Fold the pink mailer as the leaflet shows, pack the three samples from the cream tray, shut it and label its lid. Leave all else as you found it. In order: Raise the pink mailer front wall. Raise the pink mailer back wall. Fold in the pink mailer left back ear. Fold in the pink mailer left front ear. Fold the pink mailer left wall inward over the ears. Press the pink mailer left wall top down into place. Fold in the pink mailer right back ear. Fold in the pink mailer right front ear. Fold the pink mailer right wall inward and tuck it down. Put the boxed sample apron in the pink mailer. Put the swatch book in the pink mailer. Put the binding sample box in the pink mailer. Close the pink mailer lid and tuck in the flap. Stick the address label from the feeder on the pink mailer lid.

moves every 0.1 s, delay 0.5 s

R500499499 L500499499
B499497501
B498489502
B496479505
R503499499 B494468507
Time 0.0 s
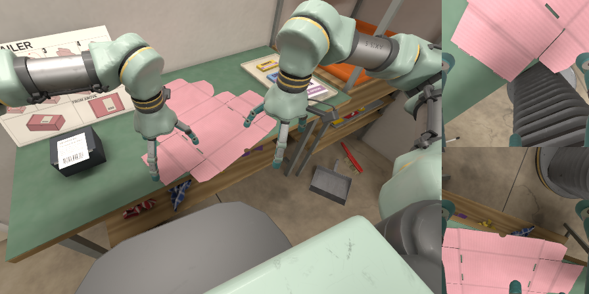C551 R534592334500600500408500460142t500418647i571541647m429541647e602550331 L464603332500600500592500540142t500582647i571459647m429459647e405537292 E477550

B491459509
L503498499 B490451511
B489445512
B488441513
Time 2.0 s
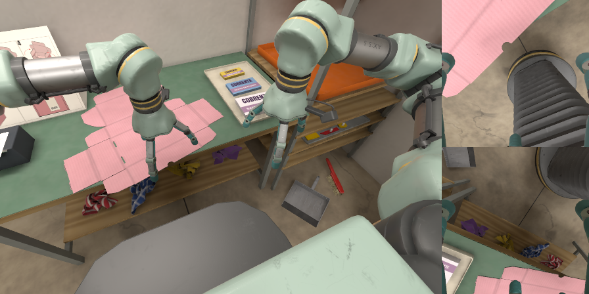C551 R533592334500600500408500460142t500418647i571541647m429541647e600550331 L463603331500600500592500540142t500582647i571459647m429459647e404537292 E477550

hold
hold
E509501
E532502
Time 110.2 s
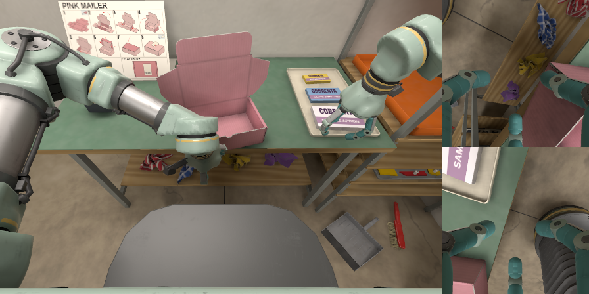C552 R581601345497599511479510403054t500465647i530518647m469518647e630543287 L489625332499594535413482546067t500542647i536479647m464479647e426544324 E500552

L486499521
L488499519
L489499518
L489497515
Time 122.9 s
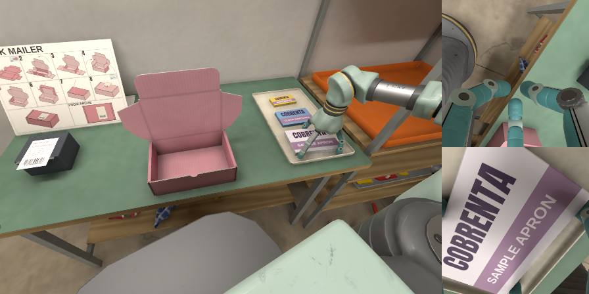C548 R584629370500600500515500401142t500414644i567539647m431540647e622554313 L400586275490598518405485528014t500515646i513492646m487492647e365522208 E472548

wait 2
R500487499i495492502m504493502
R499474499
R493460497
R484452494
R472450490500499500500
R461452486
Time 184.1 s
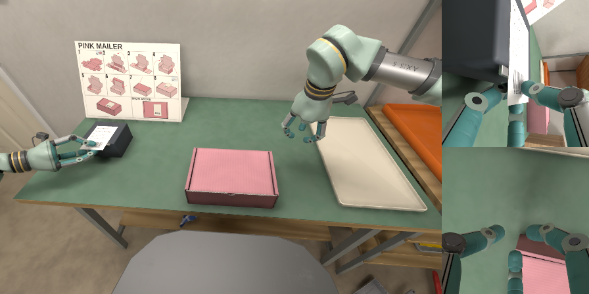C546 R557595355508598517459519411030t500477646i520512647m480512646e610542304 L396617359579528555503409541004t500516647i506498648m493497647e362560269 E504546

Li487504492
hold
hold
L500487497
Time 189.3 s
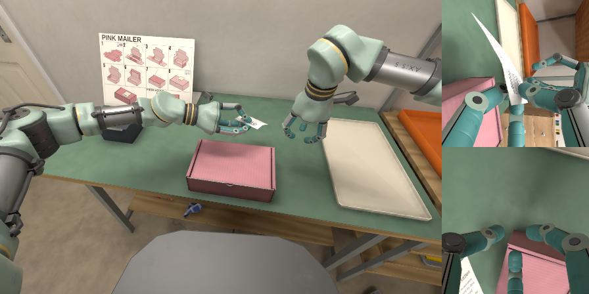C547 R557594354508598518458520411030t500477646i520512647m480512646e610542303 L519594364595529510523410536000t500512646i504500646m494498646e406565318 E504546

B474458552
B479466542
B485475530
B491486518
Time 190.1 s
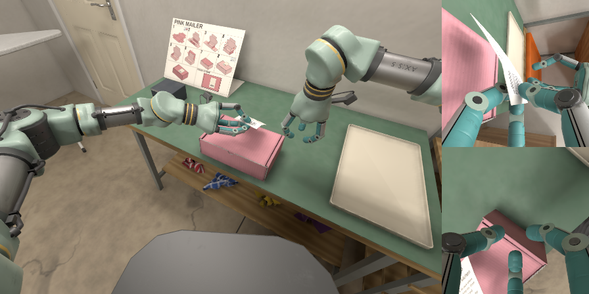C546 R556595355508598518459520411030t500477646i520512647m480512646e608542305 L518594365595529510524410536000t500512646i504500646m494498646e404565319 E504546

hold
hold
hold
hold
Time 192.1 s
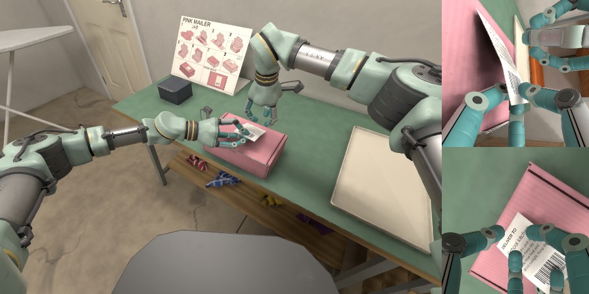C546 R533600379512598516447520418030t500477646i520512647m480512646e576545319 L518607364596524512519407530000t500512646i504500646m494498646e406579315 E504546

hold
hold
R500498498 L501499499
hold
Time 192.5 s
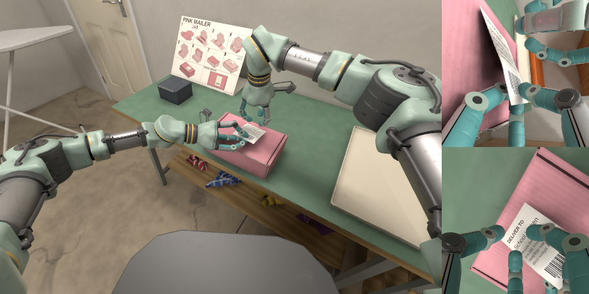C546 R530602381512598517447520418030t500477646i520512647m480512646e572546320 L518609363597523512519406529000t500512646i504500646m494498646e406581314 E504546

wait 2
R500504498 L502499498
R500510498
R500515497 L503499497
R500516497
R500515497 L502498498
R500512498
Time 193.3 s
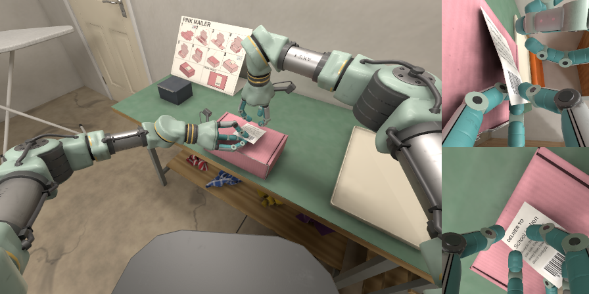C546 R530602381511598517447520418030t500477646i520512647m480512646e572546320 L518609363596523512519406529000t500512646i504500646m494498646e406581314 E504546

R500510498 L502498499
R500509498
R500510497 L501498500
R500509498 L501498500
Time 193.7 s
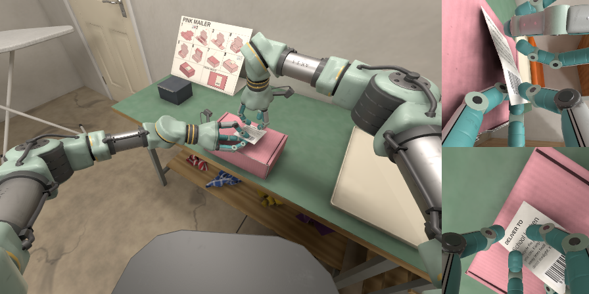C546 R529606381511598517447520418030t500477646i520512647m480512646e572548320 L518609363596523512519406529000t500512646i504500646m494498646e406581314 E504546

R500506498
hold
Rm500501501
Ri500502501
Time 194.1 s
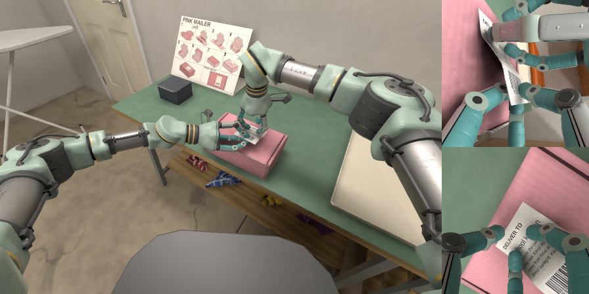C546 R529610380511598517447520418030t500477646i520512647m480512646e573551321 L519609363597523512519406529000t500512646i504500646m494498646e406581314 E504546

Rm500502501
Ri500503501
Rm500502502 Lt500496498i493503496m507503496
Rm499503502 Lt500501500i499500500m501500500
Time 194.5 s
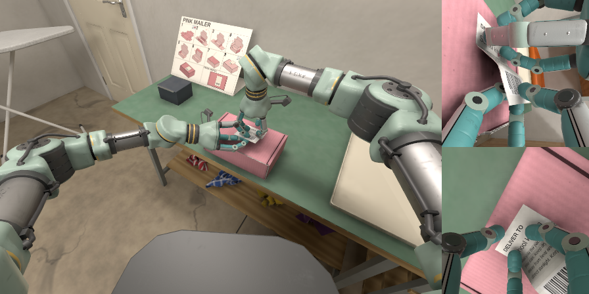C546 R529611380511598517447520418029t500477646i520510646m480510646e573552321 L519609364596523513519406529000t500512646i505500646m494498646e407581315 E504546

Lt500502500i501499500m499499500
Ri499504501 Lt500503500i502498500m498499500
Lt500503500i503498500m497498500
Rm498503502 Lt500505500i509494500m493496500
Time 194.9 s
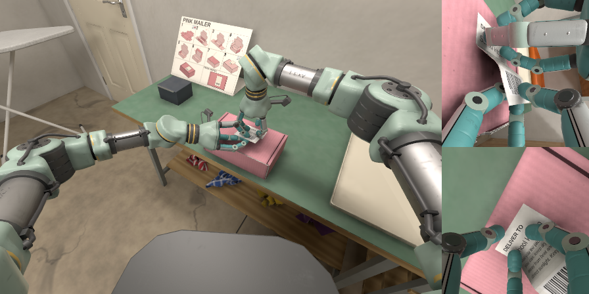C546 R529611381511598517447520418029t500477646i520510646m480510646e573552321 L519609364596523512519406529000t500512646i505500646m494498646e407581315 E504546

Rm498504502 Lt500503500i511492500m494496500
Lt500501501i512491501m495496500
Ri500504501 Li511491502m496497500
Li508493501m497497500
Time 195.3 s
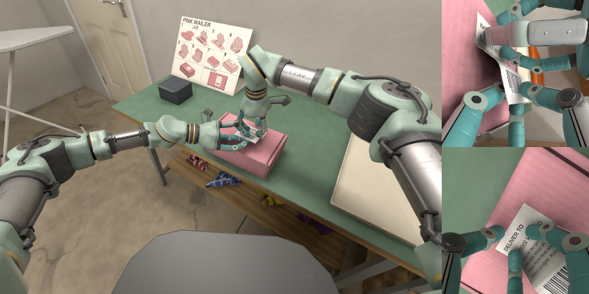C546 R529611381511598517447520418029t500477646i521510646m481510646e573552321 L519609364597523512519406529003t500514646i506500646m492497647e407581315 E504546

Li506493501
Lm497498501
L500501499i504494502m497499501
Ri501502501m497504501 L501500498i503494502
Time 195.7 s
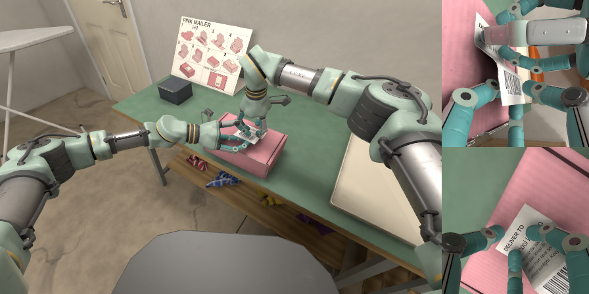C546 R529611381511598517447520418029t500477646i519512646m481511646e573552321 L519608364597523512519406529016t500518646i513494645m487493646e407581315 E504546

L502499497m497500502
Ri502502502m497505502 L503498496i501495502m501501501
R501505499500500500500 L503497495i499497501m502501500
L503496495i497498500
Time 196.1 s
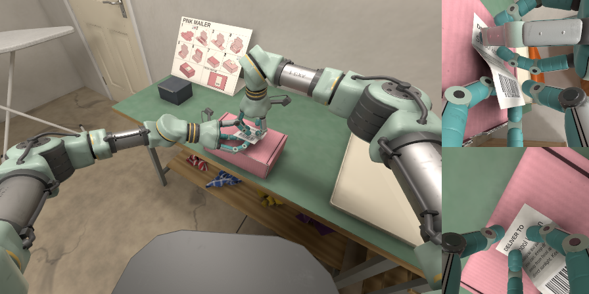C546 R529611381511598517447520418029t500477646i519512646m481511647e573552321 L519608364596523513519406528020t500517647i517492645m485491646e407581316 E504546

Ri503501502 L500496493i497500499
L496497489i497504499
L492498484i497505499
L489498482
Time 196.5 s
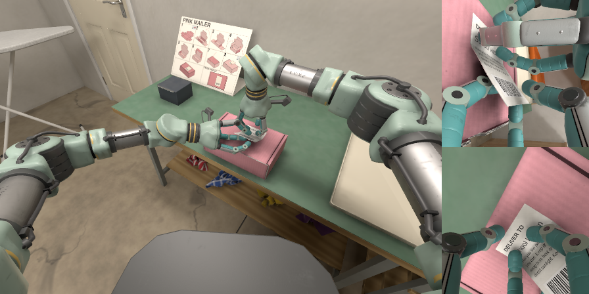C546 R529611381511598517447520418029t500477646i519512646m480511646e573552321 L520607363596524513519406528024t500517647i520488647m483490647e407580316 E504546

Ri504501502 L488498480
L487500479
Ri504500502 L485505478501500499500
Rm496505502 L483511476
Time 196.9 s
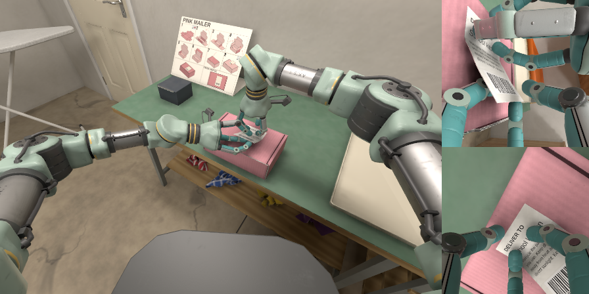C546 R529611381511598517447520418029t500477646i519512646m480511646e573552321 L520607361596523512519406529022t500518647i517487647m485491647e405580315 E504546

L485519480i501500500
Ri505500502 L489527487501500499500
Rm496506502 L494534495502501499500t500501500m499500500
L497537499
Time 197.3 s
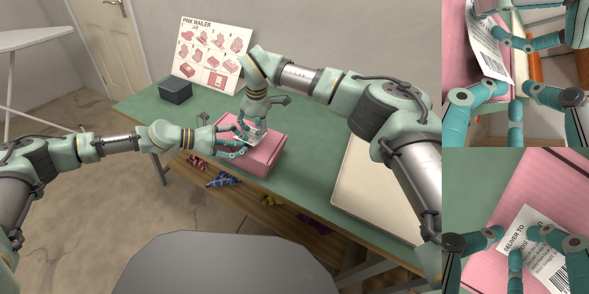C546 R529611381511598517447520418029t500477646i519512646m481511646e573552321 L516606355596523513519406529019t500518647i515491647m485491647e400579312 E504546

L500532503502500499500
Ri505500502 L504522507
L506511509
Rm495505502 L505504506500500500500
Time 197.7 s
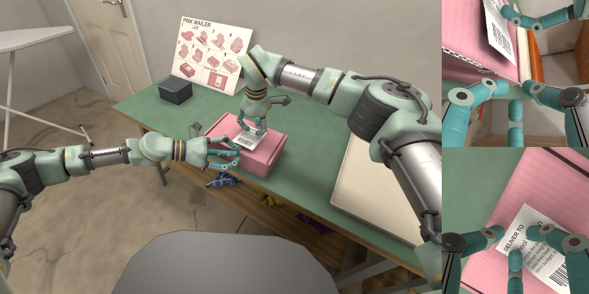C546 R529611381511598517447520418029t500477646i519512646m481511646e573552321 L511612349597522513518406528019t500518647i515491647m485491647e395584306 E504546

Ri505500502
hold
hold
R504504502i506500502
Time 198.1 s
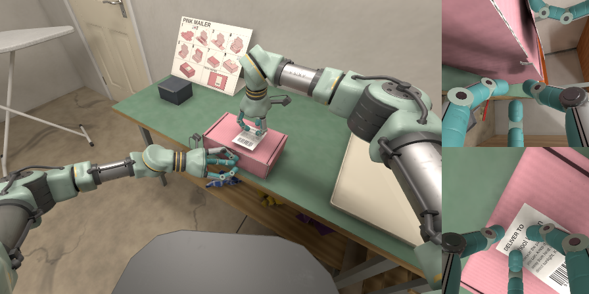C546 R529611381511598517447520418029t500477646i519512646m481512646e573552321 L510623349597521513517405526021t500518647i516491647m484491647e397594303 E504546

R507504506
R509504509
R509504509m495502502
R503504500m495500502
R495505488i503500501m496499502
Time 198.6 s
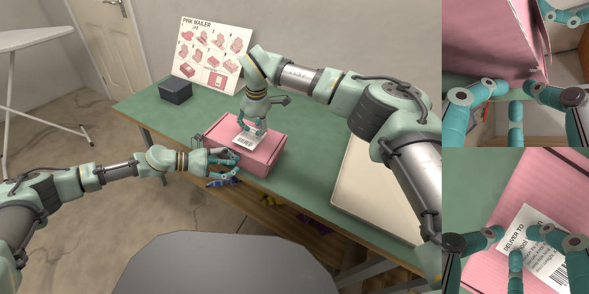C546 R529611381511598517447520418030t500477646i519512646m480512646e573552321 L511624351597520513516405526021t500518647i516491647m484491647e399595303 E504546

R489505479m496498502
R485505473i502502501m495499502
R483505470m496502502
R482505469
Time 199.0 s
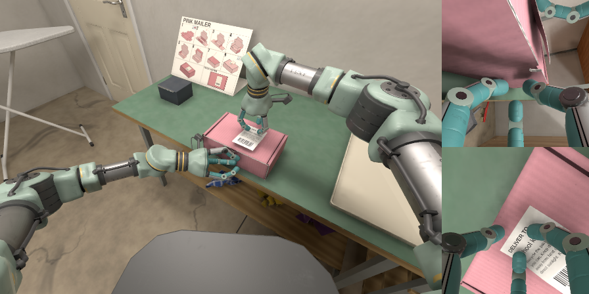C546 R530611383510598516447519418033t500477646i521512647m480517647e572552321 L511624351597520513516405526021t500518647i516491647m484491647e399595303 E504546

R482505469
R482504470i502505502m497506502
R482504471i502506502m497507502 L501499500
R483504472i501507502
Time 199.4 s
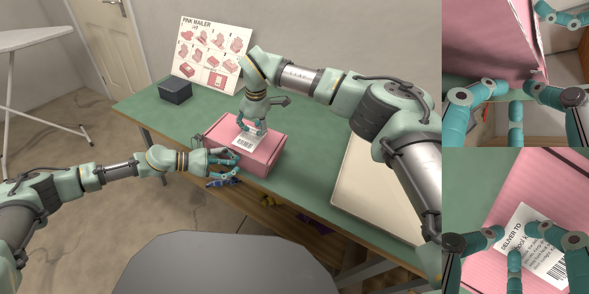C546 R528611378511598517447520418030t500477646i522508647m479510646e573552321 L511624351597520513517405526021t500518647i516491647m484491647e398595303 E504546

R488504479i501507502m498508502
Ri501508502m498509502
Ri501509502m499509502
hold
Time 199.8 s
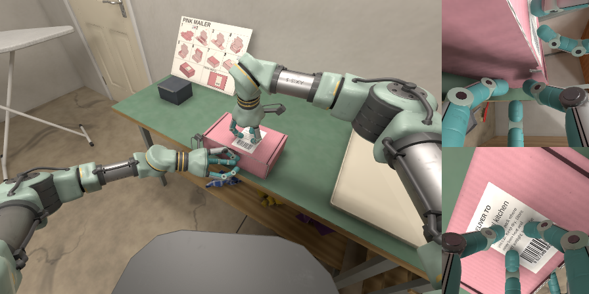C546 R522612370511598518447521418030t500477646i522507646m478508646e575552320 L511624351597520513517405526021t500518647i516491647m484491647e398595303 E504546

R499504496
Ri502507501
R499499496m498507502 L496497495
R500492497i502507502e499500500 L488494488
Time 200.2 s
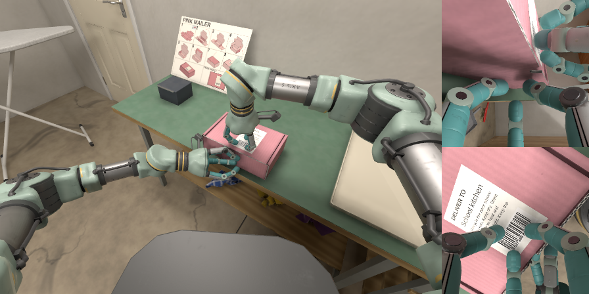C546 R518612363511598518447521418030t500477646i521509646m479510646e574552321 L511624351597520513517405526021t500518647i516491647m484491647e399595303 E504546

R504484496t500499500i504506502m497507502 L479488487500500502500t500503500i503498500m498498500
R510477495i502500500m497503501 L473481492500500504500
R520474491t500497500i502496499m498498499 L472475500500500506500t500505500i505497500m495497500
R528475489t500497500m499496498 L472473505499500507500e480458504
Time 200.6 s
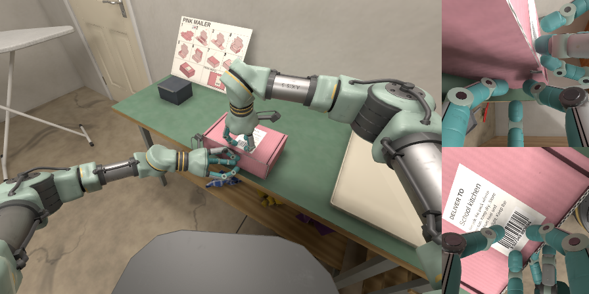C546 R517612363511598517447521418030t500477646i519512646m480512647e574552321 L511624351597520513517405526021t500518647i516491647m484491647e398595303 E504546

R536478486t500495500i503498499m497497498 L474472508499500508500t500506500i505497500m495497500
R542480484m498499499 L474472509499500508500
R546483482t500494500i505502500m496501500 L474472510499500508500t500506500i505497500m495497500
R547484482t500496500i504502500 L473472509499500507500
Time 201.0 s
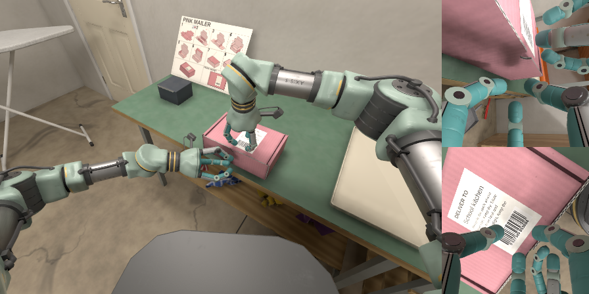C546 R519607361511598517447520418038t500476647i522518648m477518648e575551320 L504621348596523513519405526026t500521647i518490647m482489647e393591300 E504546

R548485481t500494500i505503500m495503500 L474471509499500507500t500505500i505497500m495497500
R548484481 L474472509499500507500
R548484481t500495500i505503500m494503500 L474472510499500508500t500505500i505497500m495497500
R548485482m496502500 L474472510499500508500
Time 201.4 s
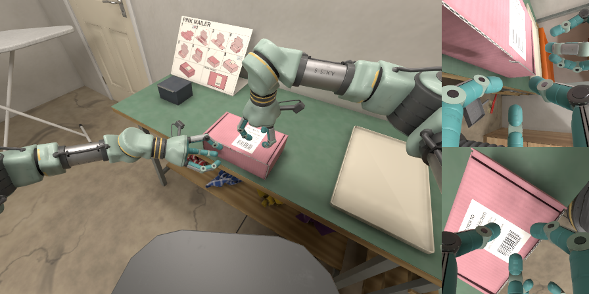C546 R531600357511598517447520418041t500471647i525514647m475515647e586546317 L495612351594531513527408527037t500527647i523487647m477487647e386577301 E504546

R539487485 L478476508499500507500
R525492490t500499500
L494493501
R503498498
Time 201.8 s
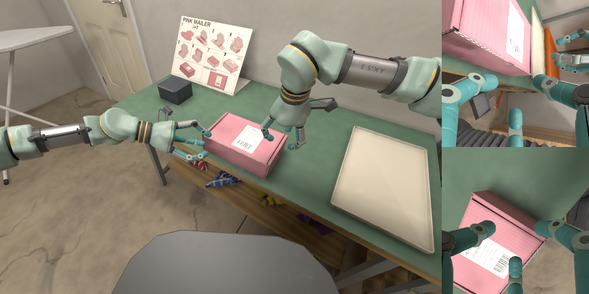C546 R546595352511598517447520418053t500465647i530517647m470517647e600542310 L486603354591539513534410528048t500532647i528484647m472484647e382566300 E504546

hold
hold
hold
hold
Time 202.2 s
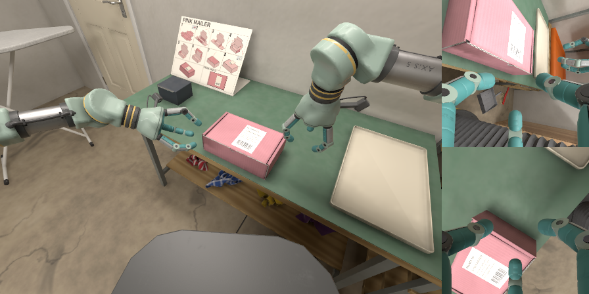C546 R558592348511598517447520418059t500462647i533519647m467519647e611540302 L479597357588545512540413529055t500535647i531482647m469482647e379557299 E504546

hold
hold
hold
hold
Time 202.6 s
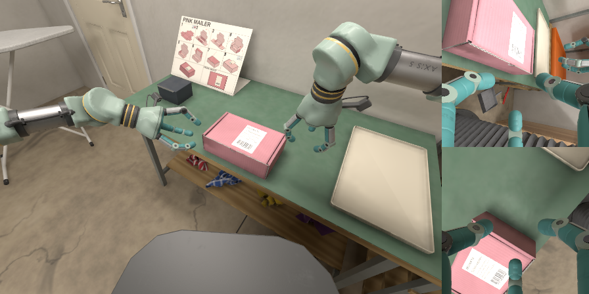C546 R558592347511598517447520418059t500462647i533519647m467519647e612540301 L479597357588545512540413530055t500535647i531482647m469482647e379557299 E504546

hold
hold
hold
hold
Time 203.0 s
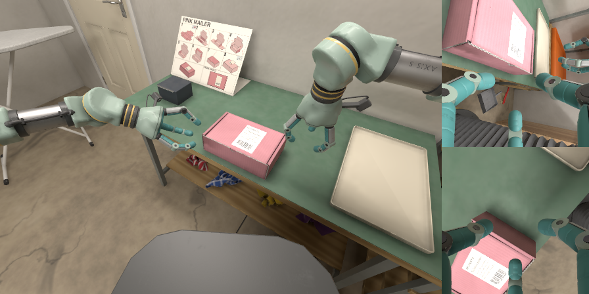C546 R558592347511598517447520418059t500462647i533519647m467519647e612540301 L479597357588545512540413529055t500535647i531482647m469482647e379557299 E504546

hold
hold
hold
hold
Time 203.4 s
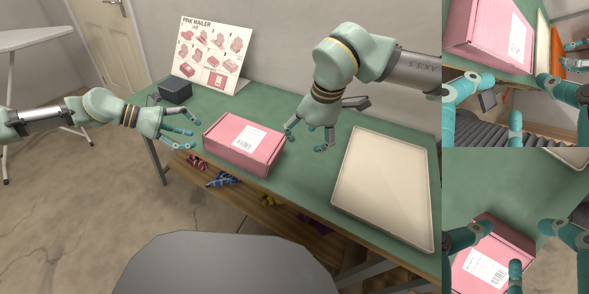C546 R558592347511598517447520418059t500462647i533519647m467519647e612540301 L479597357588545512540413529055t500535647i531482647m469482647e379557299 E504546

done
